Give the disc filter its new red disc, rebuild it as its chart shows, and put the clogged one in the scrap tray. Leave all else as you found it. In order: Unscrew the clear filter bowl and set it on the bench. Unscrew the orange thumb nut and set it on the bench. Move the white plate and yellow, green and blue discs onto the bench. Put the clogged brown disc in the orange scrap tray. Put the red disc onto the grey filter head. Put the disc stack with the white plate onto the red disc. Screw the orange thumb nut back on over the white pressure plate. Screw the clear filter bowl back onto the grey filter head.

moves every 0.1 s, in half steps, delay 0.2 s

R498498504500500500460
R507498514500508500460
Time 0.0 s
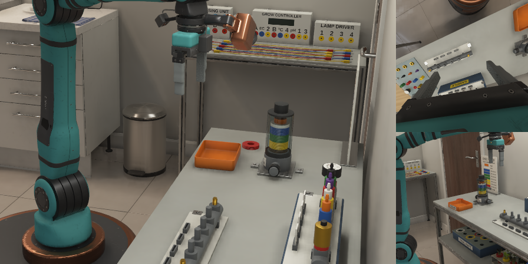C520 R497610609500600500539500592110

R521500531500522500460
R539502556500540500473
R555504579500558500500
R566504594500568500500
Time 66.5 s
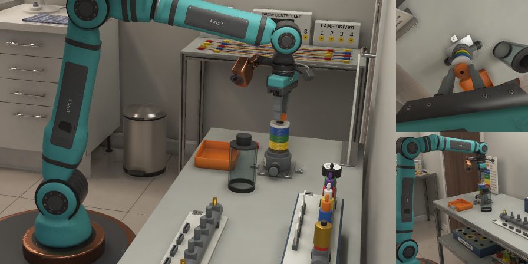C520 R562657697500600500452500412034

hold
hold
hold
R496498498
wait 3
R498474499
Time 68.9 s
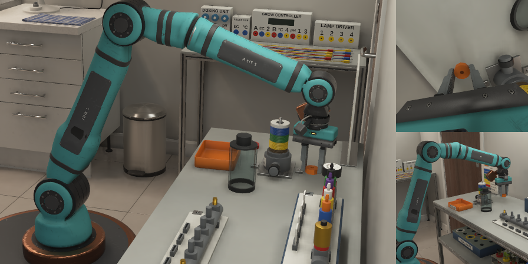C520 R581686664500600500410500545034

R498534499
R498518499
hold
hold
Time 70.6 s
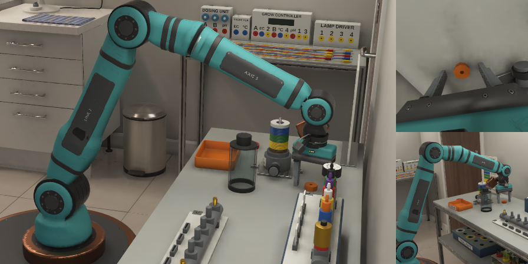C520 R582696664500600500411500545074

R497418501
R496390505
R494372508
R491364511500498500500
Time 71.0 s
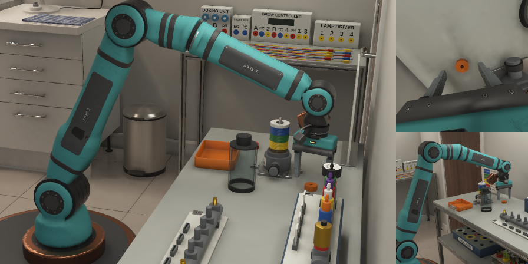C520 R582687664500600500411500545074

R488366519500496500500
R483368525500494500500
R477372538500492500500
R468378549500490500500
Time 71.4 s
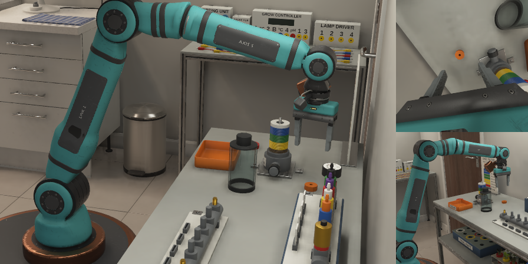C520 R580664666500600500410500544074

R458394567500488500500
R446416583500484500500
R440450598500482500500
R436486603500480500500
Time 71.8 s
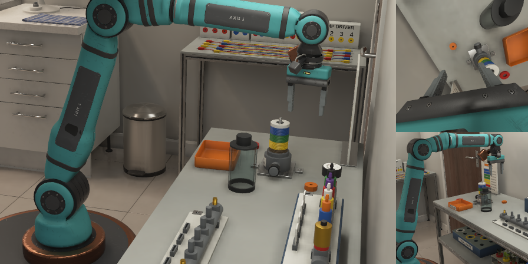C520 R575643676500600500407500538074

R443528591500482500500
R457566569500486500500
R475592542
R488602519502496501500
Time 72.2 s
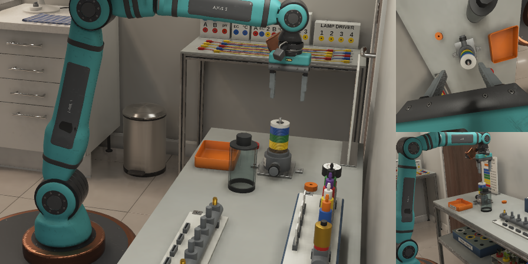C520 R564642693501600499404501527074

R493602506
R496602500
R497594501
R498580499
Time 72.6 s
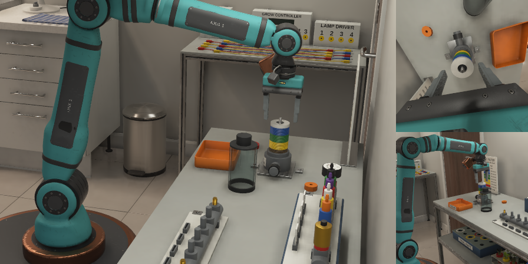C520 R562661697500600500403500524074

R498558499
R498538499
R497522501
R498510499
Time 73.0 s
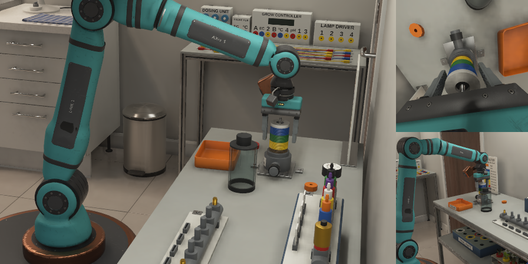C520 R562675697500600500403500524074

hold
hold
hold
R497496501500500500460
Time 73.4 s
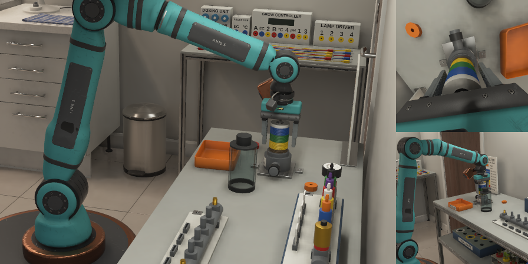C520 R562677697500600500403500524074

R497496501500500500460
R498496499500500500460
R498498499500500500490
R498492499500500500490
R498470499500500500490
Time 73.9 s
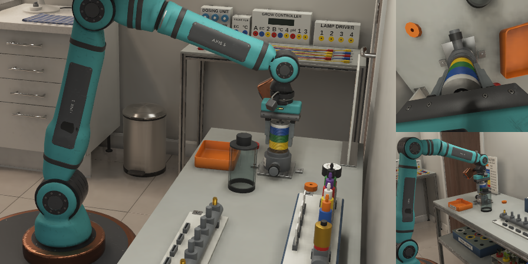C520 R562677697500600500403500524055

R498442499
R496418498
R498406499
R499394502500502500500
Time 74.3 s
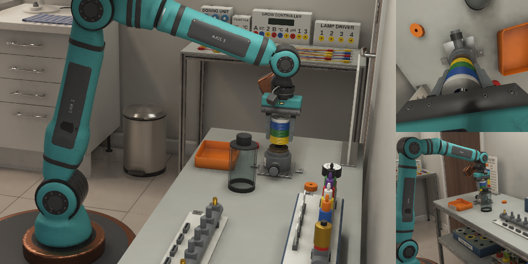C520 R562671697500600500403500524055

R500394509500508500500
R510428542500530500500
R522472579500556500500
R532516608500576500500
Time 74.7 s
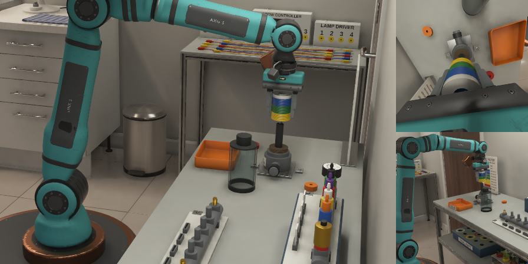C520 R562653698500600500404500527055

R535538615500582500500
R530558611501580498500
R528574602501574498500
R523592587501562498500
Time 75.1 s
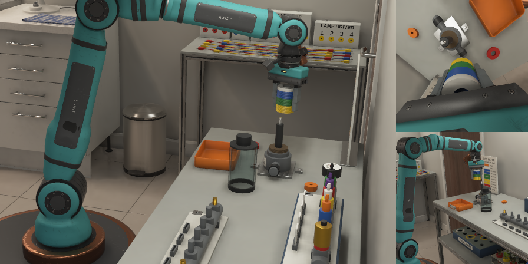C520 R568656717499600499426500567055

R519606567501548498500
R511618544501532498500
R506618527501520498500
R502600512
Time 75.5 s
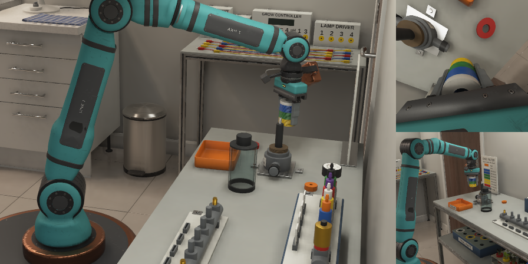C520 R573673732499600499455500589055

R498574504
R496540500
hold
hold
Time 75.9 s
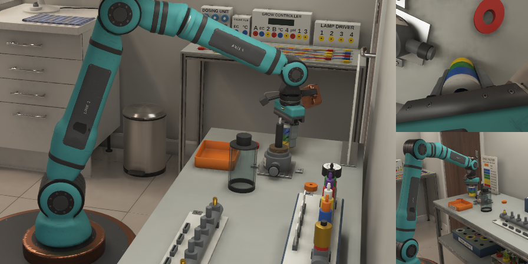C520 R574691734500600500461500592055

R498496499
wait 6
R496502498
R496508498
R498514499
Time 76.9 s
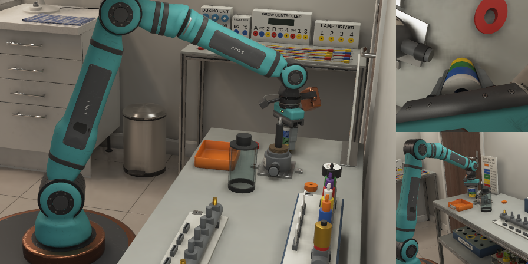C520 R573692734500600500461500592055

R498514499
R498510499
hold
hold
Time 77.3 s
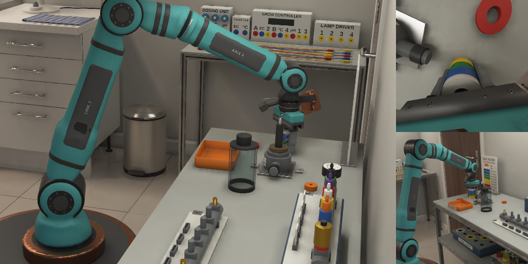C520 R573695734500600500461500592055

R498498499500500500519
hold
hold
hold
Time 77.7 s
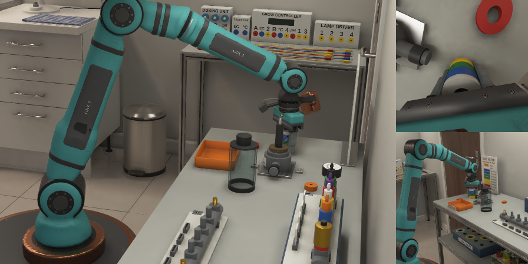C520 R573695734500600500461500592065

R498492499
R498468499
R498440499
R498406499
R497384497501502498500
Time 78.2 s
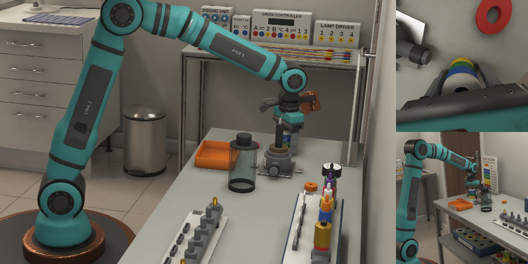C520 R573694734500600500461500592074

R496372489502504494500
R491372476505510489500
R484388452509518480500
R477406427510528472500
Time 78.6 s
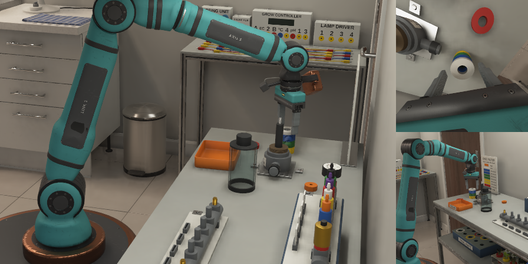C520 R573676733501600500462500592074

R472428409510534463500
R471442402509538458500
R470452400507538455500
R470460400504538456500
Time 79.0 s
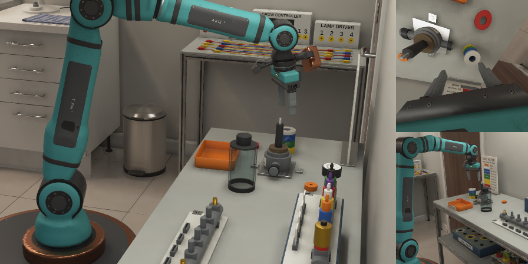C520 R570658722517598504476500597074

R470476404499536456500
R473500412498534460500
R481540439497524472500
R489576469
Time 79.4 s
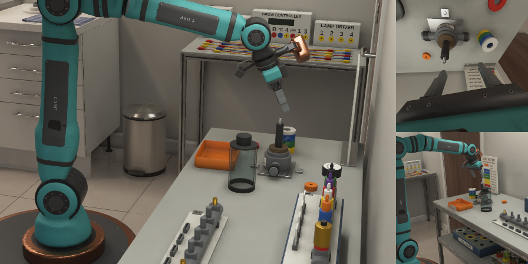C520 R565651705544590501500499600074

R498602490
R498604499
R497590501
R497572501
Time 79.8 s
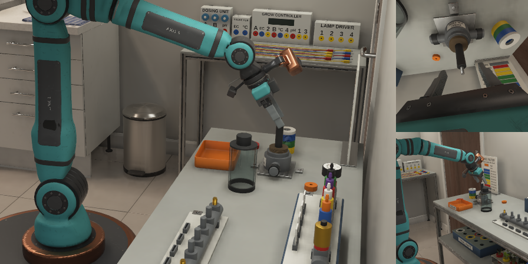C520 R563662697554584495510500599074

R497552501501500498500
R497536501
R498518499
hold
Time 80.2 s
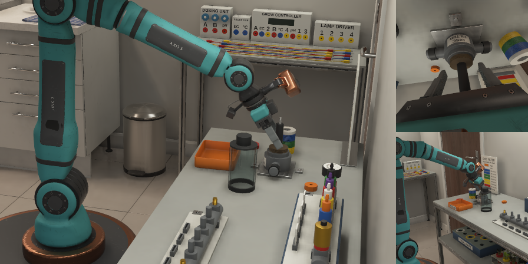C520 R563677697554584494510500599074

hold
hold
R497498501500500500460
R497498501500500500460
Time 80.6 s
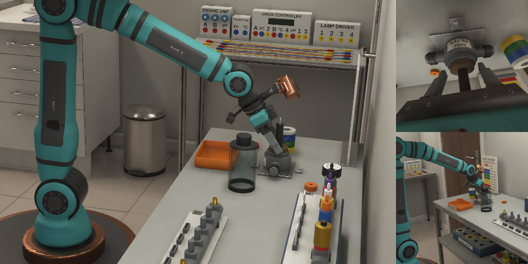C520 R563679697554584495510500599074

R497498501500500500460
R498498499500500500490
R498494499500500500490
R498472499500500500490
R498448499
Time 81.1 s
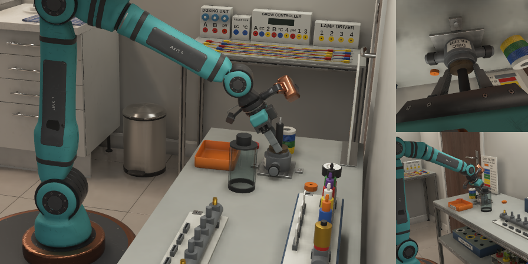C520 R563679697554584495510500599052

R498426499
R498416499
R498410499
R496406500
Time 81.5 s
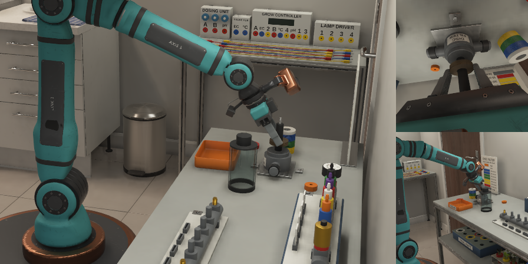C520 R563672697554584495510500599052

R482408505
R464416513
R434454521500498500500
R409500528
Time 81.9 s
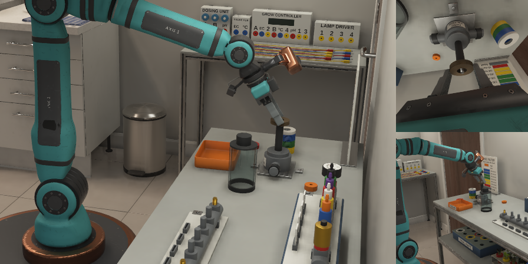C520 R562657697554584495510500599052

R394532533500496500500
R391542535
R392546538500496500500
R394550537
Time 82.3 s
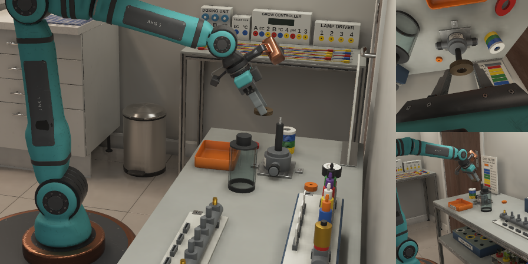C520 R548653702554584495509500600052

R403562532
R414576528502498501500
R434590521
R454596515499498502500
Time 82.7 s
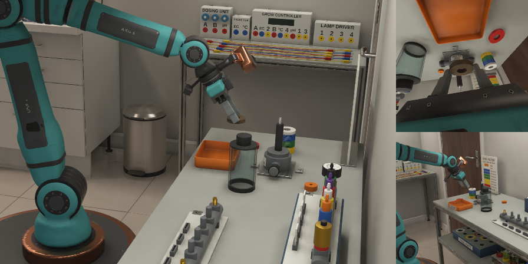C520 R529663708555584496507500600052

R474582509499498502500
R489562506
R495534502
hold
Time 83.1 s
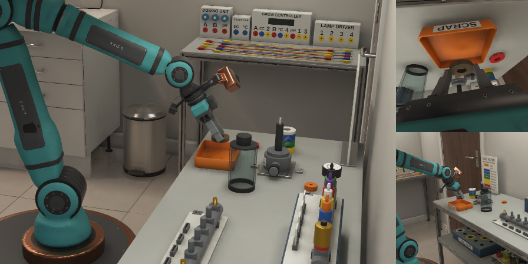C520 R520679711554584496506500600052

hold
hold
R500516500
R500534500
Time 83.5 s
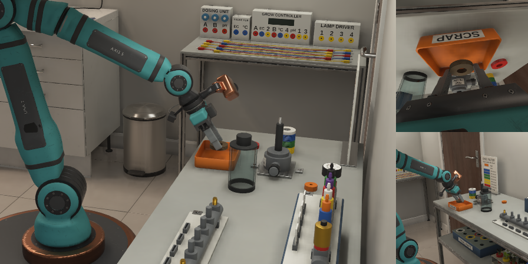C520 R520684712554584497506500600052

R500544500
R497538501
R497530501
R497522501
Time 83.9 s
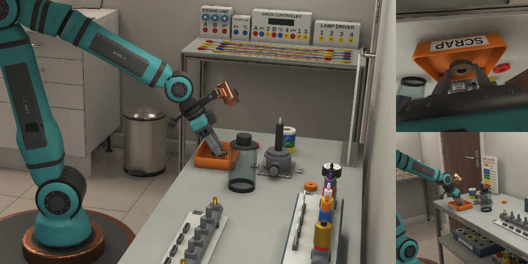C520 R520690712554584497506500600052

R498514499
hold
hold
hold
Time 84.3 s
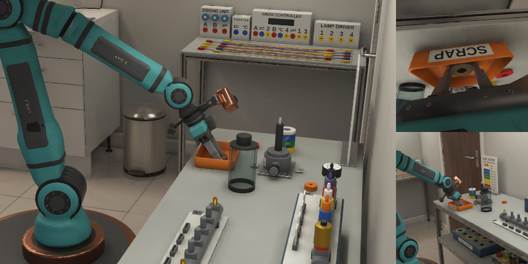C520 R520694712554584497506500600052

hold
hold
R499500502
hold
hold
hold
R499500502500500500516
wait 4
R498500499
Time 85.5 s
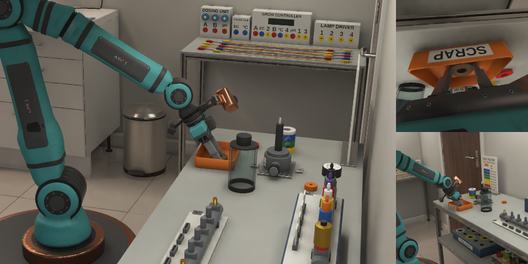C520 R520694712554584497506500600056

R498486499
R498462499
R505436509500496500500
R518418523500492500500
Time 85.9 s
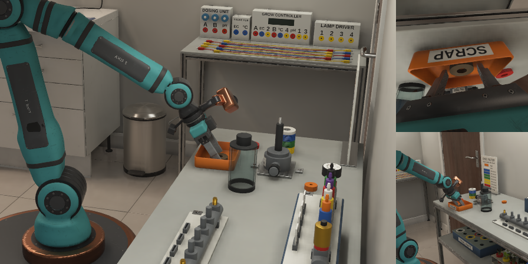C520 R520693712554584497506500600068

R537424545500484500500
R557446569500476500500
R573470584500468500500
R578480591501466498500
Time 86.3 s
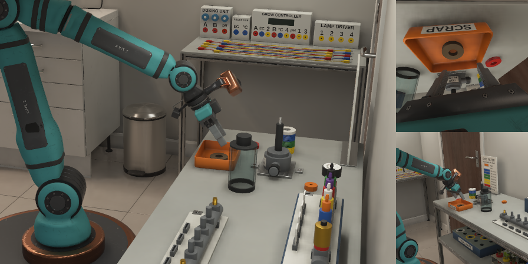C520 R524680717554584500500500600068

R579484593501464498500
R578488593501464498500
R566506579503470499500
R545532557503480499500
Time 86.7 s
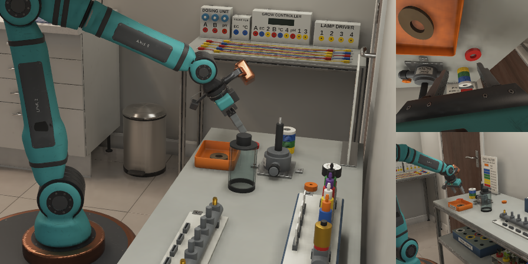C520 R538677733553584511479501598068

R523546532503488499500
R510546513500494500500
R501530503
R498514499
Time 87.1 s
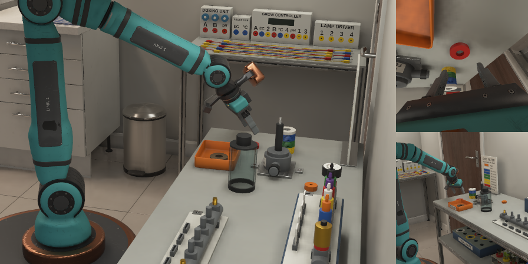C520 R546683742551584518467500594068

hold
hold
hold
R498514499500500500508
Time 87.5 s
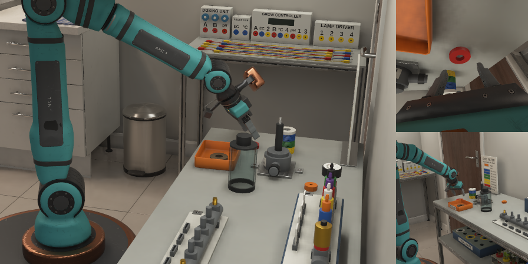C520 R547686742551584518466500594068

R498530499
R500540500
R500536500
R497528501
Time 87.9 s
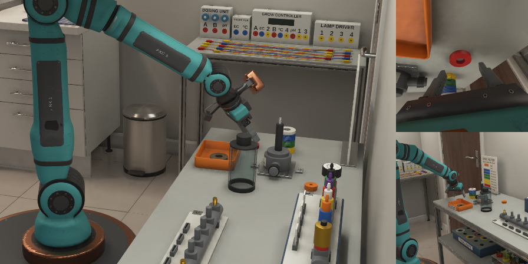C520 R547689742551584518466500594076

R496520500
R496512498
R498504499
hold
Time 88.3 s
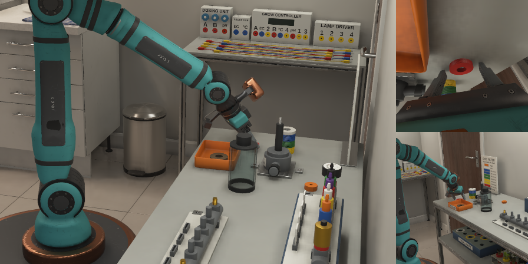C520 R546695743551584518466500594076

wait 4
R498496499
hold
hold
R498498499501500498460
R498498499501500498460
R498498499500500500460
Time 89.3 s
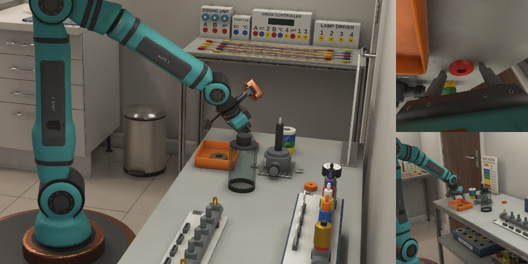C520 R547695742551584518466500594076

R498496499500500500460
R498496499500500500490
R498496499500500500490
R498482499500500500490
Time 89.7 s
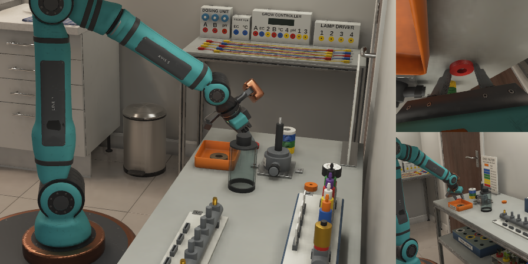C520 R547695742551584518466500594053

R498456499
R498422495500502500500
R501394487500504500500
R507378475500508500500
R512376462500510500500
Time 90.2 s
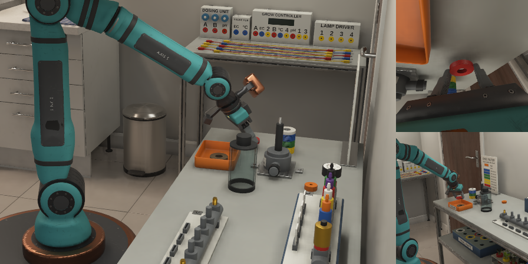C520 R547689742551584518466500594053

R518380444501516498500
R524392425500520500500
R530404411500524500500
R536418398498528499500
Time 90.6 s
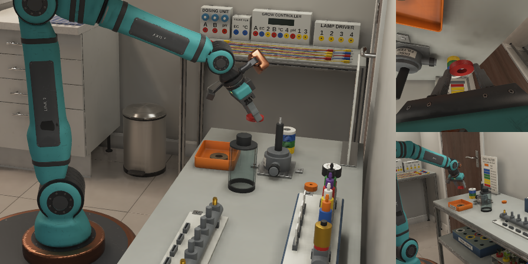C520 R549667736552584515472500596053

R537430390498532499500
R539440384498534499500
R539458386498534499500
R539480390498532499500
